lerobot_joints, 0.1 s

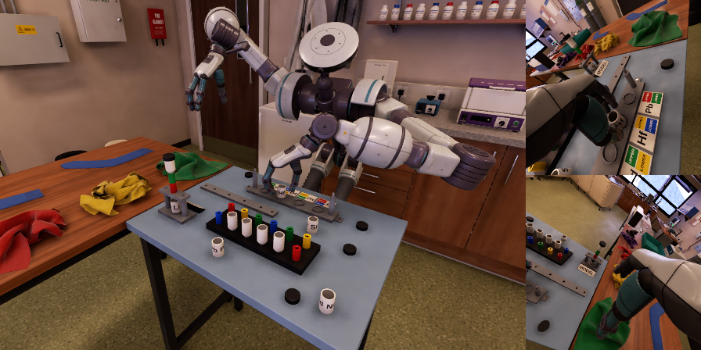R joints 20 134 36 119 102 -57 58, 658 -218 1151, 0 0 -100, 100 0 0, 119, tips 21 -14 152, 30 130 154, 6 130 155. L joints 110 55 -67 125 73 -68 24, 653 100 902, 1 -1 -100, -71 71 -2, 49, tips 21 -24 153, 34 -94 154, 9 -93 155. Torso joints 286. Camera 1387 544 1374, -73 -52 -45, -59 81 1
{"right_j1.pos": 20.2, "right_j2.pos": 134.2, "right_j3.pos": 36.5, "right_j4.pos": 119.5, "right_j5.pos": 102.3, "right_j6.pos": -57.3, "right_j7.pos": 58.0, "right_grip.pos": 100, "right_thumb_x.pos": 21.3, "right_thumb_y.pos": -13.5, "right_thumb_z.pos": 151.9, "right_index_x.pos": 30.0, "right_index_y.pos": 129.6, "right_index_z.pos": 153.6, "right_middle_x.pos": 5.7, "right_middle_y.pos": 130.3, "right_middle_z.pos": 154.5, "left_j1.pos": 109.6, "left_j2.pos": 55.1, "left_j3.pos": -66.8, "left_j4.pos": 125.4, "left_j5.pos": 72.9, "left_j6.pos": -68.3, "left_j7.pos": 24.2, "left_grip.pos": 41, "left_thumb_x.pos": 21.5, "left_thumb_y.pos": -23.9, "left_thumb_z.pos": 153.4, "left_index_x.pos": 33.8, "left_index_y.pos": -93.8, "left_index_z.pos": 154.4, "left_middle_x.pos": 9.1, "left_middle_y.pos": -92.5, "left_middle_z.pos": 154.7, "t1.pos": 285.9}

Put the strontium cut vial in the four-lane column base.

{"right_j1.pos": 20.2, "right_j2.pos": 134.3, "right_j3.pos": 36.5, "right_j4.pos": 119.5, "right_j5.pos": 102.3, "right_j6.pos": -57.3, "right_j7.pos": 58.1, "right_grip.pos": 100, "right_thumb_x.pos": 21.2, "right_thumb_y.pos": -13.5, "right_thumb_z.pos": 151.9, "right_index_x.pos": 30.0, "right_index_y.pos": 129.5, "right_index_z.pos": 153.6, "right_middle_x.pos": 5.7, "right_middle_y.pos": 130.2, "right_middle_z.pos": 154.5, "left_j1.pos": 111.0, "left_j2.pos": 55.5, "left_j3.pos": -65.6, "left_j4.pos": 124.6, "left_j5.pos": 75.4, "left_j6.pos": -69.5, "left_j7.pos": 22.9, "left_grip.pos": 46, "left_thumb_x.pos": 21.5, "left_thumb_y.pos": -20.9, "left_thumb_z.pos": 153.4, "left_index_x.pos": 33.3, "left_index_y.pos": -95.5, "left_index_z.pos": 154.4, "left_middle_x.pos": 9.1, "left_middle_y.pos": -95.1, "left_middle_z.pos": 154.6, "t1.pos": 285.9}
